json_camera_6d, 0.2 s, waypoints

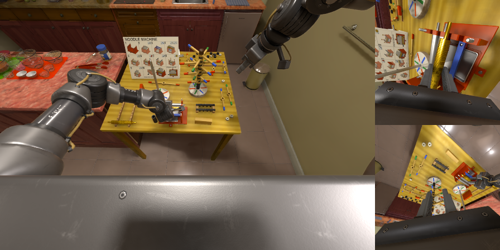R 221 -230 505, -18 16 97, -71 66 -24, 26. L -116 -108 806, -3 -25 97, -6 97 25, 23. Base. Head 0 60. Camera 753, 0 -50 -87
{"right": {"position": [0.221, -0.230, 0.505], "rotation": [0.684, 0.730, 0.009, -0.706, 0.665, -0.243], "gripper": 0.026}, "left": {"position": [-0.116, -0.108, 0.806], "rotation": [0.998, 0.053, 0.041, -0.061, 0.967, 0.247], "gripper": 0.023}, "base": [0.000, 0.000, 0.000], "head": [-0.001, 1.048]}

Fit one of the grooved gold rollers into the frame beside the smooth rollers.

{"right": {"position": [0.221, -0.231, 0.504], "rotation": [0.695, 0.719, 0.009, -0.696, 0.676, -0.242], "gripper": 0.026}, "left": {"position": [-0.114, -0.104, 0.812], "rotation": [1.000, 0.030, 0.002, -0.029, 0.968, 0.247], "gripper": 0.000}, "base": [0.000, 0.000, 0.001], "head": [0.015, 1.043]}
